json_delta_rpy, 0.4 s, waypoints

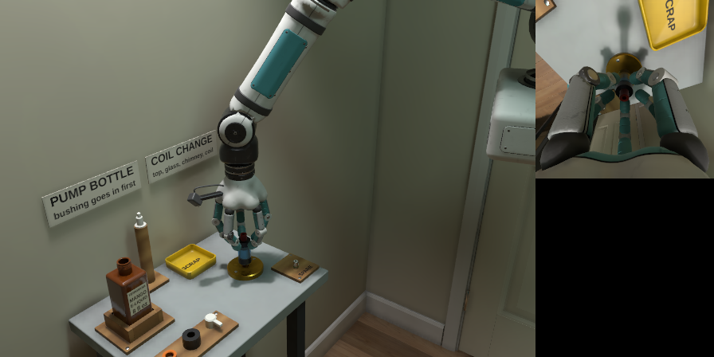R 605 223 81, 0 0 -100, -5 -100 0, 35, tips 0 -25 147, 24 -8 147, 15 20 146, -15 21 147, -24 -8 146. Camera 169 1004 641, 39 -82 -43, -91 -42 -3

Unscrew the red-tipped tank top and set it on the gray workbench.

{"arm": {"position": {"x": 0.2, "y": 0.0, "z": -0.6}, "rotation": {"roll": -0.2, "pitch": 0.1, "yaw": -46.7}, "grip": 0.16, "thumb": {"thumb_x": 0.0, "thumb_y": 5.3, "thumb_z": 0.0}, "index": {"index_x": -5.2, "index_y": 2.1, "index_z": 0.0}, "middle": {"middle_x": -2.5, "middle_y": -2.5, "middle_z": 0.0}, "ring": {"ring_x": 3.0, "ring_y": -4.2, "ring_z": 0.0}, "little": {"little_x": 4.0, "little_y": 1.0, "little_z": 0.0}}}
